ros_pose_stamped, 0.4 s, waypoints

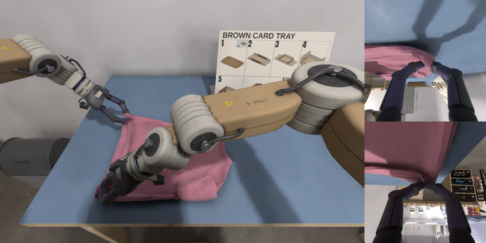R 280 198 845, 0 71 -70, -100 0 0, 0, tips 0 -9 143, 0 7 143. L 531 202 847, 0 -61 -79, 100 -1 0, 0, tips 0 9 144, 0 -6 143. Base. Head 0 45. Camera 118 3 1245, 70 0 -71, 0 -100 0
right_pose: {position: {x: 0.2800, y: 0.1977, z: 0.8454}, orientation: {x: -0.653, y: 0.651, z: 0.275, w: 0.273}}
right_gripper: {position: 0.0000}
right_thumb: {thumb_x: 0.0000, thumb_y: -0.0089, thumb_z: 0.1435}
right_index: {index_x: 0.0000, index_y: 0.0073, index_z: 0.1427}
left_pose: {position: {x: 0.5309, y: 0.2018, z: 0.8470}, orientation: {x: 0.672, y: 0.666, z: -0.228, w: 0.229}}
left_gripper: {position: 0.0000}
left_thumb: {thumb_x: 0.0000, thumb_y: 0.0093, thumb_z: 0.1437}
left_index: {index_x: 0.0000, index_y: -0.0062, index_z: 0.1428}
base: {forward: 0.0000, left: 0.0000, turn_left: 0.000}
head: {pan: 0.002, tilt: 0.786}

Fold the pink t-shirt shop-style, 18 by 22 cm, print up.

right_pose: {position: {x: 0.2795, y: 0.2050, z: 0.8342}, orientation: {x: -0.652, y: 0.651, z: 0.275, w: 0.274}}
right_thumb: {thumb_x: 0.0000, thumb_y: 0.0162, thumb_z: 0.1283}
right_index: {index_x: 0.0000, index_y: -0.0274, index_z: 0.1187}
left_pose: {position: {x: 0.5311, y: 0.2089, z: 0.8355}, orientation: {x: 0.672, y: 0.667, z: -0.228, w: 0.229}}
left_thumb: {thumb_x: 0.0000, thumb_y: -0.0165, thumb_z: 0.1280}
left_index: {index_x: 0.0000, index_y: 0.0279, index_z: 0.1189}
base: {forward: 0.0000, left: 0.0001, turn_left: 0.001}
